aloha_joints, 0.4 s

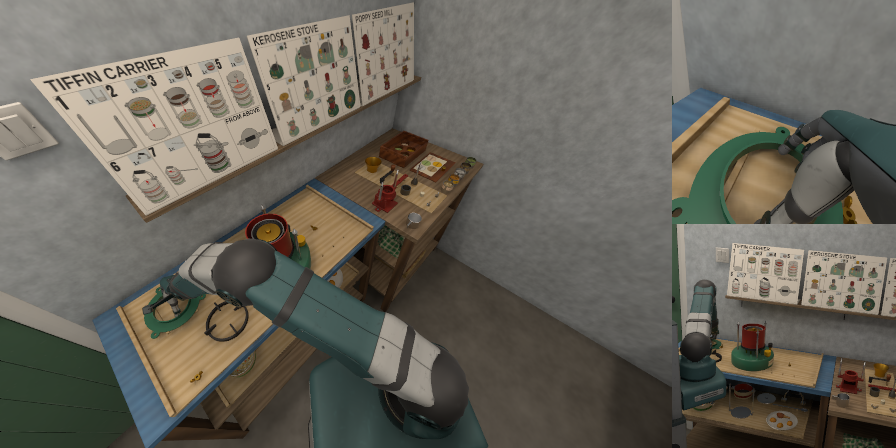R joints -58 58 80 -1 36, 411 632 34, -20 36 -91, 87 50 1, 51, tips 9 -1 125, 21 88 127, 6 44 74. Torso joints 624. Base. Camera 17 161 773, 65 -10 -75, -15 -99 0
[-1.018, 1.016, 1.389, -0.025, 0.637, 0.53, 0.009, -0.001, 0.125, 0.021, 0.088, 0.127, 0.006, 0.044, 0.074, 0.624, 0.000, 0.000, 0.000]

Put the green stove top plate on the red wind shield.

[-1.017, 1.014, 1.419, -0.080, 0.691, 0.91, 0.003, -0.026, 0.115, 0.020, 0.109, 0.122, 0.006, 0.044, 0.074, 0.624, 0.000, 0.000, 0.000]
